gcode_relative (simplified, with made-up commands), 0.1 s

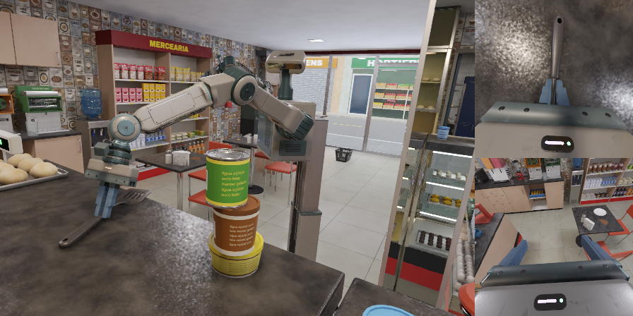R 391 -566 340, 61 -62 -50, -71 -70 1, 110. L 726 693 19, 21 32 -92, 94 -33 10, 8. Camera 537 1405 337, -18 -95 -24, -98 17 5

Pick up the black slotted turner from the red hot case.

T2 G91 G1 X-0.2 Y0.6 Z2.8 A0.1 B0.6 C-1.0 S0.2
